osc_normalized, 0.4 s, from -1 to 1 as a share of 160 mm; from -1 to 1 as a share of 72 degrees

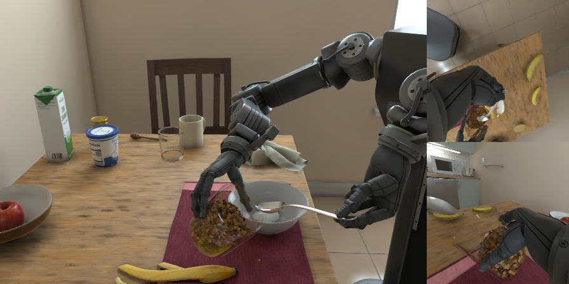R 562 -171 140, 31 55 -78, 95 -23 22, 81, tips 12 -13 102, 17 89 104, 3 88 105, -11 87 102, -24 79 90. L 550 54 234, 89 -35 -29, 23 -20 95, 0, tips 13 -35 104, 20 -42 105, 5 -45 105, -9 -36 47, -18 -35 43. Camera 970 274 539, -60 -70 -40, -75 66 -2

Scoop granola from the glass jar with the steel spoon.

[0.000, 0.000, 0.000, 0.000, 0.000, 0.000, -0.84, 0.000, 0.000, 0.000, 0.000, 0.000, 0.000, 0.000, -0.006, 0.000, 0.000, 0.000, 0.000, -0.001, -0.012, 0.004, 0.000, 0.000, 0.000, 0.000, 0.000, 0.000, 1.00, 0.000, 0.000, 0.000, 0.000, 0.000, 0.000, 0.000, 0.000, 0.000, 0.000, 0.000, 0.000, 0.000, 0.000, 0.000]
